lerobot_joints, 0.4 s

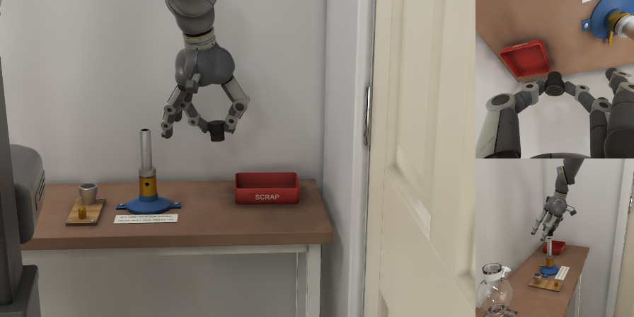R joints 22 30 -24 107 23 35 -142, 529 -397 162, 28 -17 -95, 41 91 -4, 29, tips 0 -28 176, 30 95 176, 0 25 178, -30 95 176. Torso joints 746. Camera -973 -257 570, 95 -11 -31, -13 -99 -1
{"j1.pos": 22.4, "j2.pos": 30.4, "j3.pos": -24.0, "j4.pos": 106.6, "j5.pos": 23.0, "j6.pos": 34.6, "j7.pos": -142.0, "grip.pos": 19, "thumb_x.pos": 0.0, "thumb_y.pos": -27.7, "thumb_z.pos": 175.5, "index_x.pos": 30.3, "index_y.pos": 94.8, "index_z.pos": 176.1, "middle_x.pos": 0.0, "middle_y.pos": 24.7, "middle_z.pos": 178.0, "ring_x.pos": -30.3, "ring_y.pos": 95.3, "ring_z.pos": 175.9, "t1.pos": 746.1}

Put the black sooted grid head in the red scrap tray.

{"j1.pos": 36.1, "j2.pos": 42.4, "j3.pos": -15.8, "j4.pos": 93.6, "j5.pos": 26.4, "j6.pos": 36.9, "j7.pos": -156.5, "grip.pos": 9, "thumb_x.pos": 0.0, "thumb_y.pos": -13.2, "thumb_z.pos": 171.0, "index_x.pos": 30.3, "index_y.pos": 94.4, "index_z.pos": 176.3, "middle_x.pos": 0.0, "middle_y.pos": 2.2, "middle_z.pos": 169.5, "ring_x.pos": -30.3, "ring_y.pos": 94.7, "ring_z.pos": 175.8, "t1.pos": 746.4}
